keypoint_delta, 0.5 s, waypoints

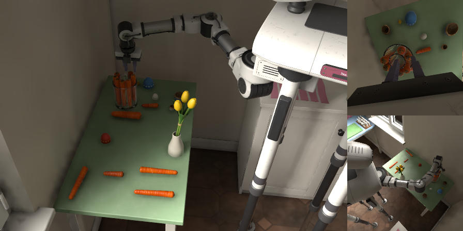R -178 949 1393, 2 98 19, 99 0 -11, 31. Base. Camera 1161, 2 67 75, 100 -3 0

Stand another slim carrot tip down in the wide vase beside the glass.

R527524346498507452496499514 B500500500
